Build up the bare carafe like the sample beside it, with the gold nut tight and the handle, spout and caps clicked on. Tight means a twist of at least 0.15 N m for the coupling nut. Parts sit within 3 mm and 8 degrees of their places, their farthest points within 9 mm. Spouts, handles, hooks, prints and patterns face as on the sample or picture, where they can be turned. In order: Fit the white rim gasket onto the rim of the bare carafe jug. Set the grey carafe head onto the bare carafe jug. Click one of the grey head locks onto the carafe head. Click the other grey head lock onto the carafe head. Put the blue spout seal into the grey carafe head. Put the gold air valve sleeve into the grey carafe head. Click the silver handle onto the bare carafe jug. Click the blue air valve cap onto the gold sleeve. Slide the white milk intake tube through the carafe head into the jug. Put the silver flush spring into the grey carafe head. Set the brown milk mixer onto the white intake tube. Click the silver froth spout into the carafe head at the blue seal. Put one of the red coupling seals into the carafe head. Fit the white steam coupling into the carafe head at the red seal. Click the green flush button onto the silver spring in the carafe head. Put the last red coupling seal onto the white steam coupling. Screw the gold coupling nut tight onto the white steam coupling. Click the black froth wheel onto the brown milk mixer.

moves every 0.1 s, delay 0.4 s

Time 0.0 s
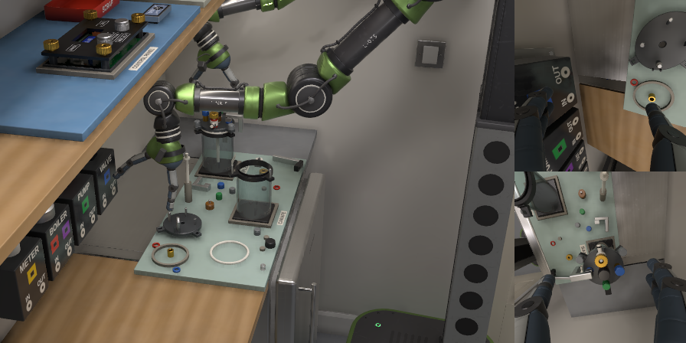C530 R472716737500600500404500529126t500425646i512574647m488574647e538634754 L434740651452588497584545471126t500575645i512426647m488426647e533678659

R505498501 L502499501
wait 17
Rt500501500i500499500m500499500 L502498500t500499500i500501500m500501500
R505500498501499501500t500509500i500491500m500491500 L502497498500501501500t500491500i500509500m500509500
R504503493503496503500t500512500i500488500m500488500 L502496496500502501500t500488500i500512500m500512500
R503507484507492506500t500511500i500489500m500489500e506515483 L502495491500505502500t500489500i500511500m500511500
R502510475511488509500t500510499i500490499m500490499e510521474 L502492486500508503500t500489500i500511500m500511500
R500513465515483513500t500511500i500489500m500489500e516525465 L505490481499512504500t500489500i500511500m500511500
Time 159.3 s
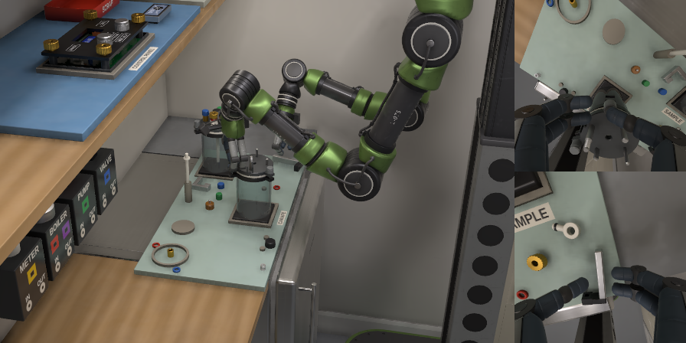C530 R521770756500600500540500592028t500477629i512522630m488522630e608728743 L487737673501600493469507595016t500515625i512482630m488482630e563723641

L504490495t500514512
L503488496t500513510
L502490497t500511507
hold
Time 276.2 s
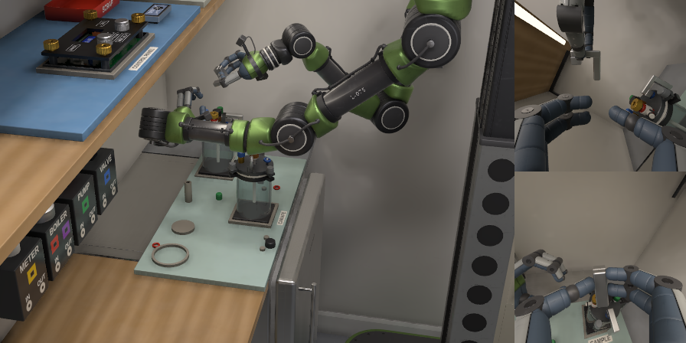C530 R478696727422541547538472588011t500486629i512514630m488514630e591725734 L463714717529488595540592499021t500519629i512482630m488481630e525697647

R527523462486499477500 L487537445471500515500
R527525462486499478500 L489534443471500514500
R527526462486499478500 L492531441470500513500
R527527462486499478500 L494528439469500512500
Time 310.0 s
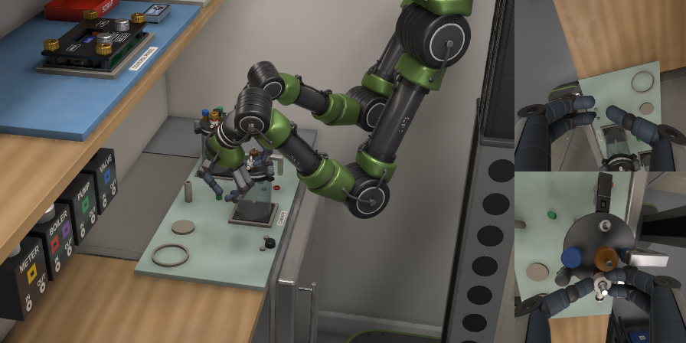C530 R498737675515599500599485497012t500485628i512513630m488515630e574715715 L485721609500600500414499551013t500516629i512485631m488485630e561722621

R501475503i500503500m500502500
R498472508500501500500t500498501
R492475523499503500500i500502500
R486483538499505500500
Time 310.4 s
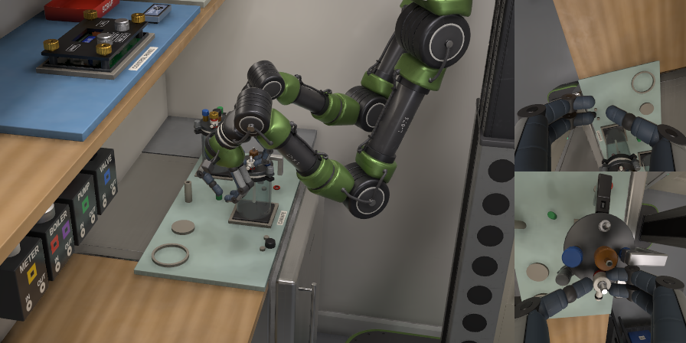C530 R498736675515599501599485497017t500482628i512516630m488517630e574715715 L485721609500600500414499551013t500516629i512485631m488485630e561722621

R478497550499505500500
R473512555499505500500
R470528552499505500500
R470541546500505500500
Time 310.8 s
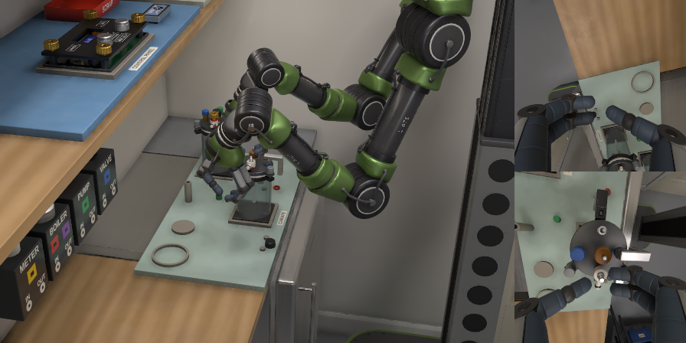C530 R497728677515599500599485496022t500480629i512519630m488519630e571713714 L485721609500600500414499551013t500516629i512485631m488485630e561722621

R471551535500505500500
R474558526500506501500
R478562517500506501500
R483564510501505501500
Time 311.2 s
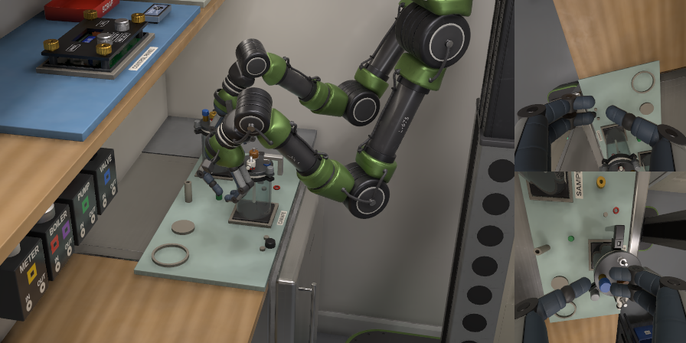C530 R489730693515599498598485490023t500480629i512519630m488519630e568713721 L485721609500600500414499551013t500516629i512485631m488485630e561722621

R488560504501504501500
R493552501
R497539500500502501500
R500527500
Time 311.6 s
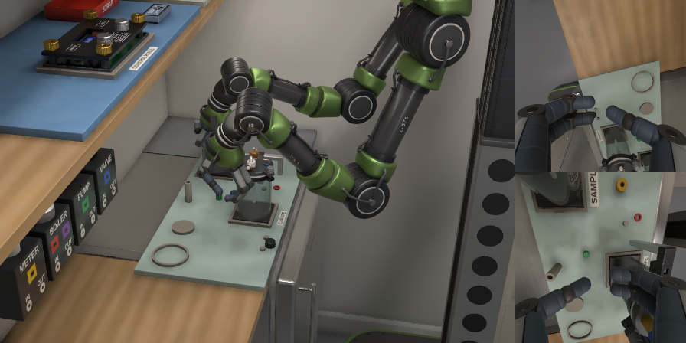C530 R479747702515599497597484484023t500480629i512519630m488519630e567714726 L485721609500600500414499551013t500516629i512485631m488485630e561722621

R501516500
R501509500
R501504500
hold
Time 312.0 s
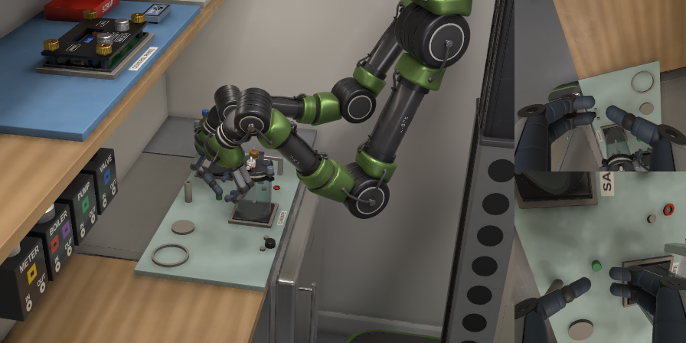C530 R476765703515599497597484480023t500480629i512519630m488519630e567714726 L485721609500600500414499551013t500516629i512485631m488485630e561722621

hold
hold
hold
R501507501
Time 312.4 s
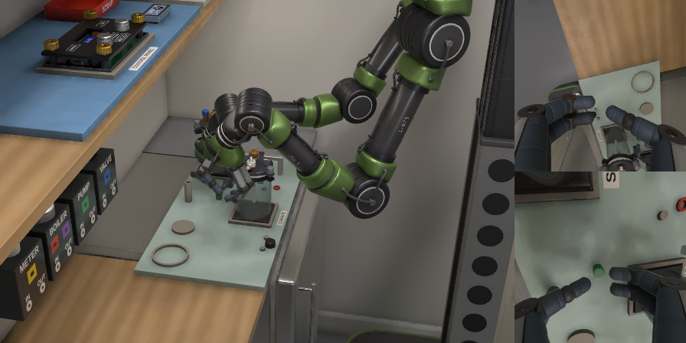C530 R475770703515599497597485480023t500480629i512519630m488519630e567714726 L485721609500600500414499551013t500516629i512485631m488485630e561722621

R501515501
R501521501
R501520500
R501514500
hold
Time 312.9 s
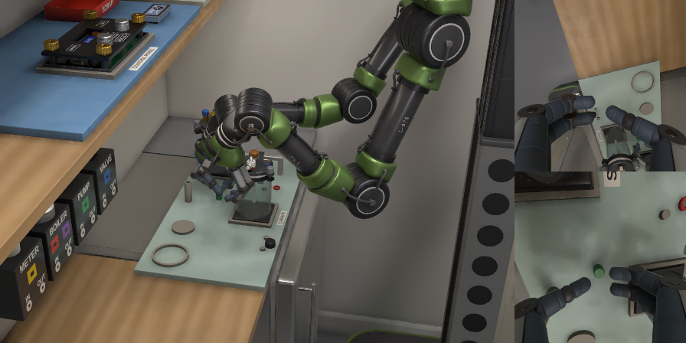C530 R475771703515599497597485480023t500480629i512519630m488519630e567714726 L485721609500600500414499551013t500516629i512485631m488485630e561722621

hold
hold
hold
Rt500505500i500495500m500495500
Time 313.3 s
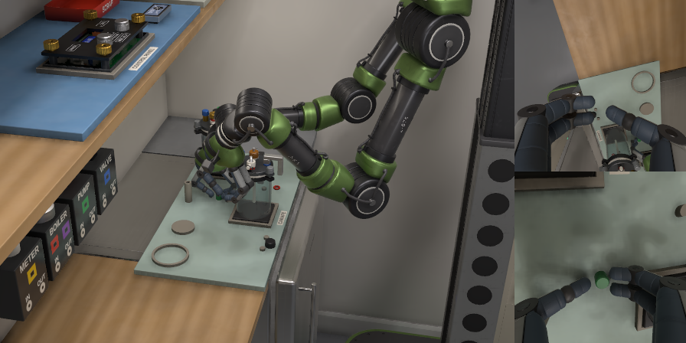C530 R475777703515599497597485480023t500480629i512519630m488519630e567714726 L485721609500600500414499551013t500516629i512485631m488485630e561722621

hold
hold
Rt500505500i500495500m500495500
Rt500505500i500495500m500495500
Ri500495500m500495500
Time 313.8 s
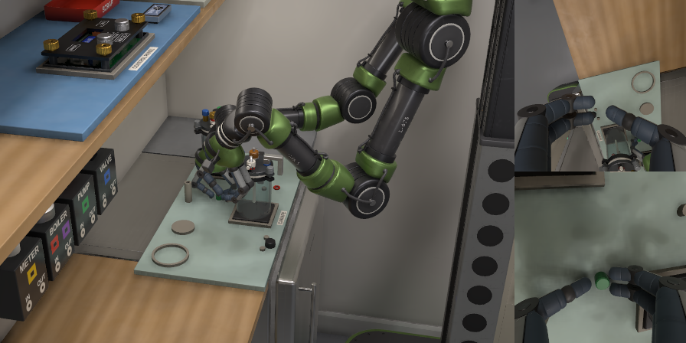C530 R475777703515599497597485480019t500482629i512518630m488517630e567714726 L485721609500600500414499551013t500516629i512485631m488485630e561722621

Rt500500499i500500499m500500499
Rt500502498i500499499m500499499
Rt500504497i500498498m500498498
hold
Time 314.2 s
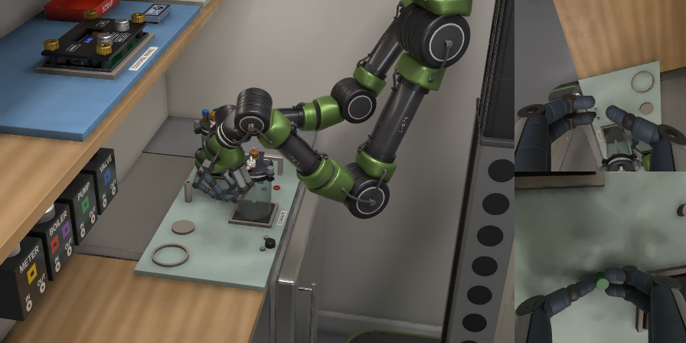C530 R475777703515599497597485480009t500486630i512513631m488512631e567714726 L485721609500600500414499551013t500516629i512485631m488485630e561722621

R501494501
R502485501i500497499m500497499
R504472502500499500500
R508457504500498500500
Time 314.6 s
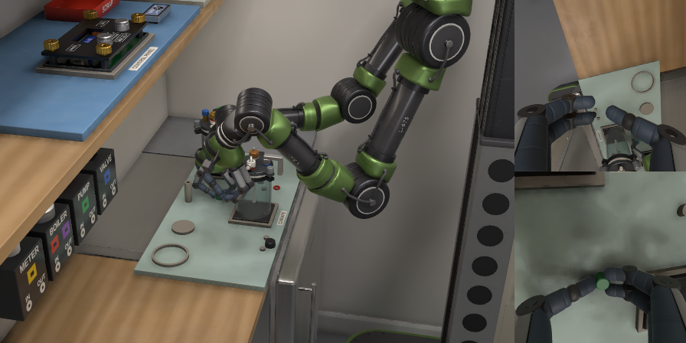C530 R475777703515599497597485480009t500487629i512513630m488513630e567714726 L485721609500600500414499551013t500516629i512485631m488485630e561722621

R513445506499496500500
R519437506499495500500
R525434502499494499500
R528433496499493499500
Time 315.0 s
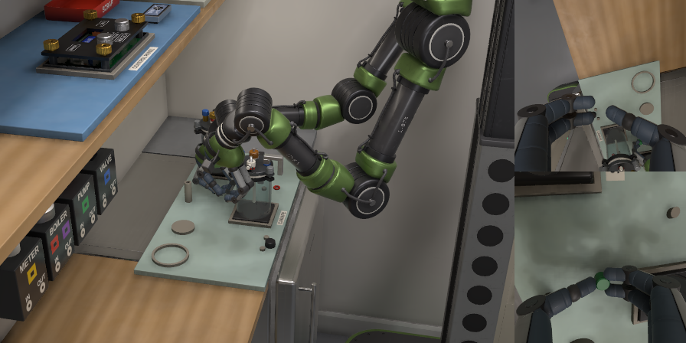C530 R476772703515599497597485480008t500487629i512513630m488512630e568714726 L485721609500600500414499551013t500516629i512485631m488485630e561722621

R532436486500492499500
R535441477500491500500
R537450471501492500500
R537459471501493500500
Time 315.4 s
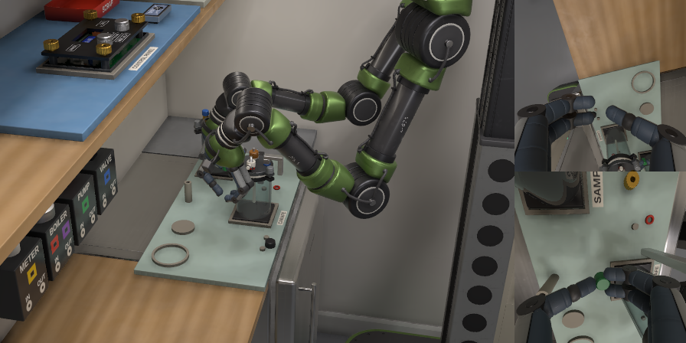C530 R481753704514599497598485486008t500487629i512513630m488512630e571716727 L485721609500600500414499551013t500516629i512485631m488485630e561722621

R534470476501494499500
R528480482500495499500
R520490489500496499500
R512500494
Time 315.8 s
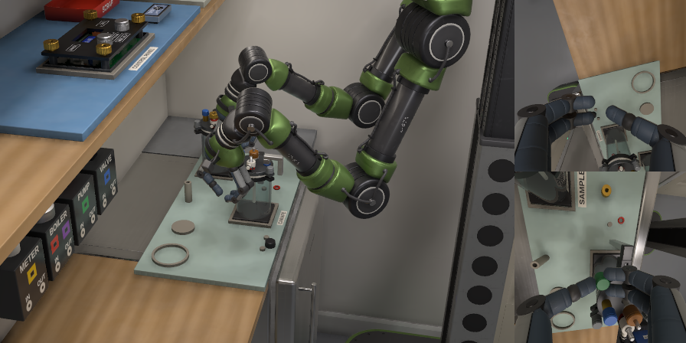C530 R492734697514599499599486495008t500487629i512513630m488512630e573717725 L485721609500600500414499551013t500516629i512485631m488485630e561722621

R506506498500499500500
R503507500
hold
R501502501
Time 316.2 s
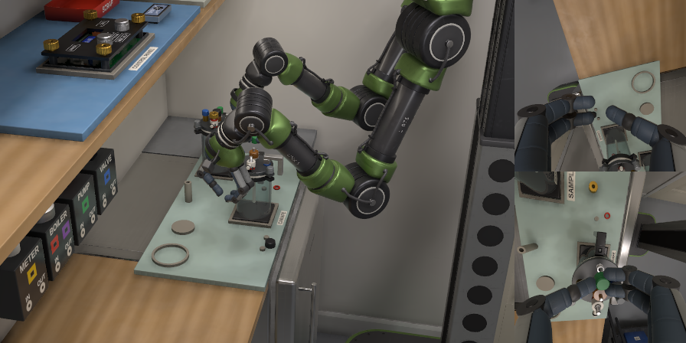C530 R501728691515599500599485500008t500487629i512513630m488512630e575718722 L485721609500600500414499551013t500516629i512485631m488485630e561722621

R501501501
hold
hold
hold
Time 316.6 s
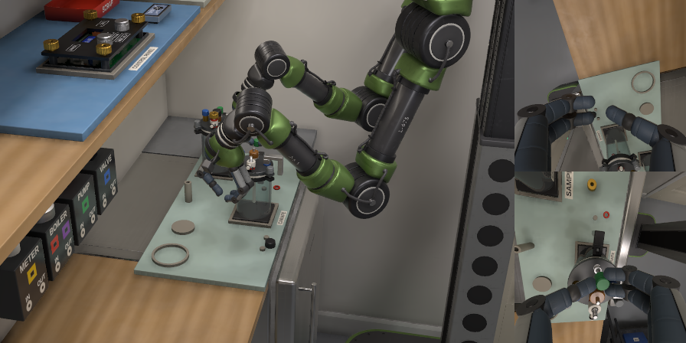C530 R501730691515599500599485501008t500487629i512513630m488512630e577718722 L485721609500600500414499551013t500516629i512485631m488485630e561722621

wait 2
R501500501
R501503501
R501505501500500499500
R502507501t500502499i500497498
R502507501
R502507501
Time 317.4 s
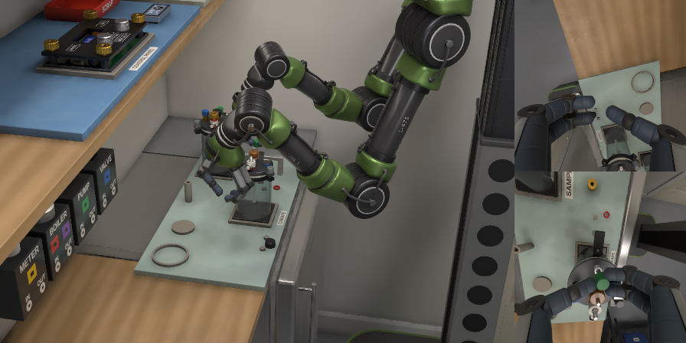C530 R501730691515599500599485501008t500487629i512513630m488512630e577718722 L485721609500600500414499551013t500516629i512485631m488485630e561722621

R501507501
R501507501
hold
hold
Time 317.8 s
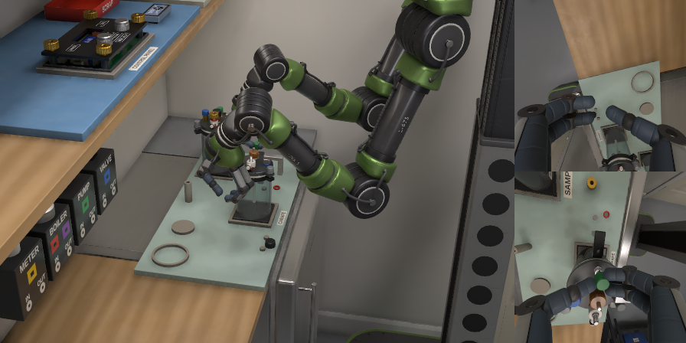C530 R501733691516599500599484500008t500487629i512512630m488512630e578719723 L485721609500600500414499551013t500516629i512485631m488485630e561722621

hold
hold
Rt500502499i500499499m500498499
R502498501t500501500i500499500m500499500
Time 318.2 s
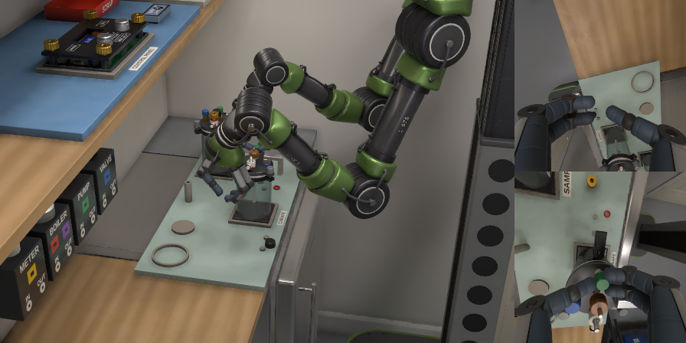C530 R501735691516599500599484500008t500487629i512512630m488512630e579719723 L485721609500600500414499551013t500516629i512485631m488485630e561722621

Rt500499500i500501500m500501500
R501496501t500497500i500503500m500503500
R501492500t500496500i500504500m500504500
R501487500t500496500i500504500m500504500
R501486500m500504500
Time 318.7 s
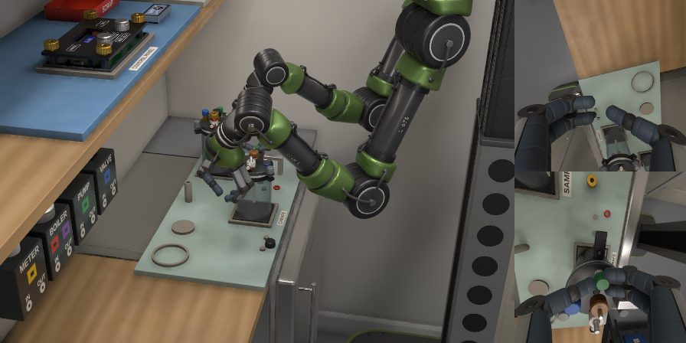C530 R501735691516599500599484500009t500487629i512513630m488512630e579719723 L485721609500600500414499551013t500516629i512485631m488485630e561722621

R501487501t500498500i500502500
R501491501
R502495501500500501500
R508498501500500503500
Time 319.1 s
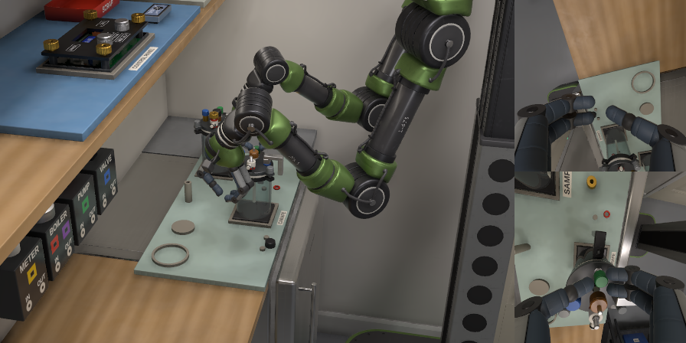C530 R501733691516599500599484500016t500483629i512516630m488515630e578719723 L485721609500600500414499551013t500516629i512485631m488485630e561722621

R514500501500500505500
R516501501500500506500
R514501501500500505500
hold
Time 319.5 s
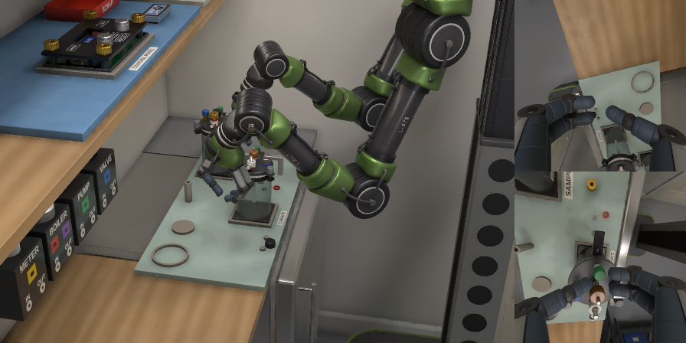C530 R501730691515599500599485501020t500481629i512518630m488518630e577718722 L485721609500600500414499551013t500516629i512485631m488485630e561722621

R505500501
hold
hold
hold
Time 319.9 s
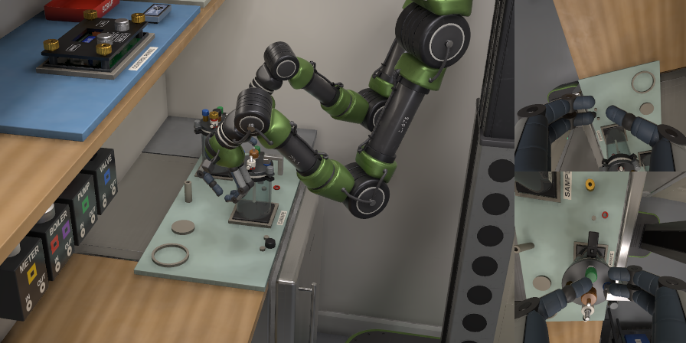C530 R505730691510600500600490501020t500481629i512518630m488518630e582721724 L485721609500600500414499551013t500516629i512485631m488485630e561722621

hold
R502504501
R502508501
R501512501
